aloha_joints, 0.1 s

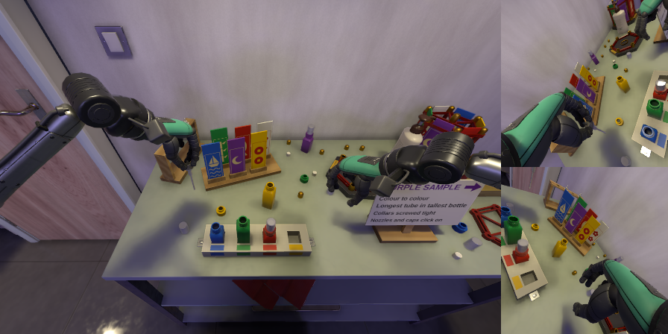R joints 62 82 -69 129 66 -50 22, 424 -227 967, 1 -1 -100, 87 49 0, 38, tips 15 20 125, 24 73 126, 6 74 125, -10 41 66, -21 39 59. L joints 45 51 -32 123 60 -82 17, 460 150 1038, 0 0 -100, -84 55 0, 5, tips 15 -37 124, 24 -58 125, 6 -56 124, -10 -43 56, -22 -42 51. Torso joints 303. Base. Head 0 40. Camera 114 0 1362, 72 0 -70, 0 -100 0
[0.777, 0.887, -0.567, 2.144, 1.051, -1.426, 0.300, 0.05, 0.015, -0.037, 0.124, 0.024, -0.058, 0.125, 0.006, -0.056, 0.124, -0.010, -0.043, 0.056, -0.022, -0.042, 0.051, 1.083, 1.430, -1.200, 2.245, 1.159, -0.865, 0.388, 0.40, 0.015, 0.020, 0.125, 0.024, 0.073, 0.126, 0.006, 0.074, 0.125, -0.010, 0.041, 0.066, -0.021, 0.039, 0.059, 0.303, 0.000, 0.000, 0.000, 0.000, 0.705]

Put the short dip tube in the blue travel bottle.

[0.748, 0.896, -0.569, 2.205, 1.121, -1.404, 0.205, 0.00, 0.017, -0.047, 0.122, 0.023, -0.051, 0.123, 0.006, -0.054, 0.124, -0.011, -0.043, 0.055, -0.021, -0.042, 0.051, 1.083, 1.430, -1.200, 2.245, 1.159, -0.865, 0.388, 0.39, 0.015, 0.020, 0.125, 0.024, 0.073, 0.126, 0.006, 0.074, 0.125, -0.010, 0.040, 0.065, -0.021, 0.039, 0.059, 0.303, 0.000, 0.000, 0.000, -0.001, 0.705]
